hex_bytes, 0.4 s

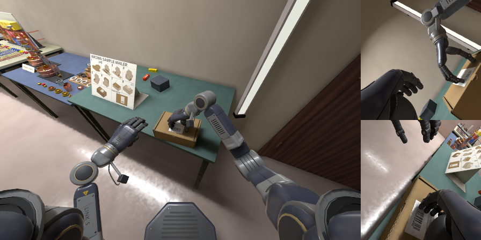R -7 511 387, 4 100 -1, -93 4 36, 65, tips 15 7 124, 21 87 125, 4 86 125, -13 87 121, -27 88 110. L -179 441 320, 19 62 76, -54 71 -45, 65, tips 15 -7 124, 21 -87 125, 4 -87 125, -12 -87 122, -27 -89 109. Base. Head 0 49. Camera 1382, 0 75 66, 100 0 0

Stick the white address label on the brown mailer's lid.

6F38017448008008005258008008008008008008008008008008008008008008008007FE805800800800526800800800800800800800800800800800800800800800800800800800800
